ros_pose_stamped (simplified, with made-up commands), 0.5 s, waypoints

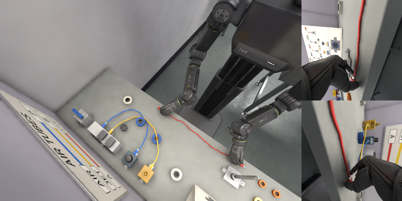R 414 -254 11, 7 -67 -74, 99 10 0, 10, tips 12 23 105, 12 55 106, 5 36 62, -8 34 56, -18 33 50. L 410 247 10, 7 68 -73, -99 10 0, 12, tips 12 -22 105, 12 -55 106, 5 -36 63, -8 -34 56, -18 -33 50. Base. Camera 738 -88 851, -35 -29 -89, -61 79 -1
right_pose: {position: {x: 0.4138, y: -0.2542, z: 0.0106}, orientation: {x: 0.624, y: 0.691, z: -0.242, w: 0.271}}
right_gripper: {position: 0.0104}
right_thumb: {thumb_x: 0.0118, thumb_y: 0.0229, thumb_z: 0.1045}
right_index: {index_x: 0.0124, index_y: 0.0553, index_z: 0.1056}
right_middle: {middle_x: 0.0052, middle_y: 0.0365, middle_z: 0.0625}
right_ring: {ring_x: -0.0083, ring_y: 0.0336, ring_z: 0.0556}
right_little: {little_x: -0.0180, little_y: 0.0331, little_z: 0.0503}
left_pose: {position: {x: 0.4100, y: 0.2472, z: 0.0105}, orientation: {x: -0.623, y: 0.690, z: 0.245, w: 0.274}}
left_gripper: {position: 0.0116}
left_thumb: {thumb_x: 0.0115, thumb_y: -0.0216, thumb_z: 0.1048}
left_index: {index_x: 0.0124, index_y: -0.0552, index_z: 0.1055}
left_middle: {middle_x: 0.0054, middle_y: -0.0365, middle_z: 0.0626}
left_ring: {ring_x: -0.0084, ring_y: -0.0337, ring_z: 0.0556}
left_little: {little_x: -0.0178, little_y: -0.0328, little_z: 0.0503}
base: {forward: 0.0000, left: 0.0000, turn_left: 0.000}

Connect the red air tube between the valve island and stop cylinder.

right_pose: {position: {x: 0.4146, y: -0.2552, z: 0.0110}, orientation: {x: 0.621, y: 0.692, z: -0.246, w: 0.274}}
right_gripper: {position: 0.0008}
right_thumb: {thumb_x: 0.0127, thumb_y: 0.0291, thumb_z: 0.1044}
right_index: {index_x: 0.0135, index_y: 0.0463, index_z: 0.1055}
right_middle: {middle_x: 0.0056, middle_y: 0.0366, middle_z: 0.0619}
right_ring: {ring_x: -0.0087, ring_y: 0.0336, ring_z: 0.0554}
right_little: {little_x: -0.0178, little_y: 0.0331, little_z: 0.0505}
left_pose: {position: {x: 0.4114, y: 0.2480, z: 0.0111}, orientation: {x: -0.622, y: 0.692, z: 0.246, w: 0.270}}
left_gripper: {position: 0.0000}
left_thumb: {thumb_x: 0.0125, thumb_y: -0.0302, thumb_z: 0.1048}
left_index: {index_x: 0.0134, index_y: -0.0459, index_z: 0.1057}
left_middle: {middle_x: 0.0053, middle_y: -0.0367, middle_z: 0.0611}
left_ring: {ring_x: -0.0084, ring_y: -0.0337, ring_z: 0.0561}
left_little: {little_x: -0.0175, little_y: -0.0328, little_z: 0.0495}
base: {forward: -0.0007, left: 0.0008, turn_left: 0.000}
